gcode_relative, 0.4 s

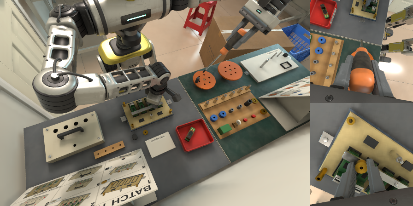R 336 -28 847, 0 0 -100, 65 -76 0, 20. L 350 271 1086, -4 -49 -87, -100 8 0, 29. Base. Camera 607 -212 1451, -40 26 -88, 48 88 5

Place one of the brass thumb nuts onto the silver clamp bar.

T1 G91 G1 X0.3 Y-0.2 Z2.1 A-0.1 B-0.1 C-48.1 S0.0
T2 G91 G1 X0.0 Y0.0 Z0.0 A0.0 B0.0 C0.0 S1.3
